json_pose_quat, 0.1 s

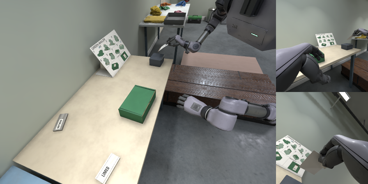R 265 -489 210, 73 -53 -42, 34 -25 91, 0, tips 14 42 123, 21 50 126, 5 52 126, -11 45 119, -28 48 110. L 369 117 144, -17 -64 -75, -68 62 -38, 64, tips 15 -7 125, 24 -86 126, 5 -86 126, -14 -87 122, -36 -87 109. Base. Camera 705 558 714, -10 -72 -68, -98 20 -7
{"right": {"position": [0.265, -0.489, 0.210], "rotation": [0.479, 0.751, 0.383, 0.244], "gripper": 0.000, "thumb": [0.014, 0.042, 0.123], "index": [0.021, 0.050, 0.126], "middle": [0.005, 0.052, 0.126], "ring": [-0.011, 0.045, 0.119], "little": [-0.028, 0.048, 0.110]}, "left": {"position": [0.369, 0.117, 0.144], "rotation": [0.203, 0.321, -0.877, 0.293], "gripper": 0.064, "thumb": [0.015, -0.007, 0.125], "index": [0.024, -0.086, 0.126], "middle": [0.005, -0.086, 0.126], "ring": [-0.014, -0.087, 0.122], "little": [-0.036, -0.087, 0.109]}, "base": [0.000, 0.000, 0.000]}

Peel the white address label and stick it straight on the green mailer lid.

{"right": {"position": [0.265, -0.489, 0.209], "rotation": [0.480, 0.751, 0.382, 0.244], "thumb": [0.021, 0.072, 0.106], "index": [0.019, 0.028, 0.114], "middle": [0.005, 0.038, 0.118], "little": [-0.028, 0.049, 0.110]}, "left": {"position": [0.369, 0.118, 0.144], "thumb": [0.015, -0.008, 0.125], "ring": [-0.014, -0.086, 0.122], "little": [-0.037, -0.087, 0.109]}}
